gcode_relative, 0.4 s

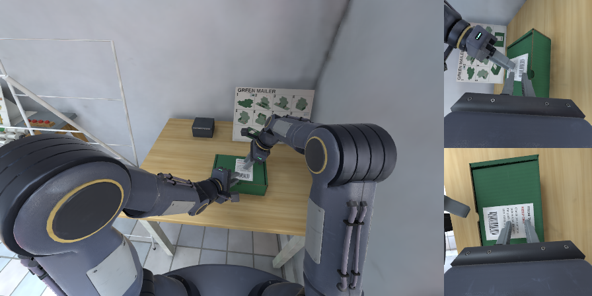R 525 -87 895, 4 37 -93, 99 -11 0, 28. L 433 -36 919, 68 -57 -46, -52 6 -85, 15. Base. Camera 53 2 1430, 73 3 -69, 4 -100 0

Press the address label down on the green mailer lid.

T1 G91 G1 X-27.7 Y2.5 Z13.0 A0.0 B0.0 C0.0 S27.7
T2 G91 G1 X8.3 Y74.8 Z42.4 A1.1 B-1.6 C2.2 S59.5
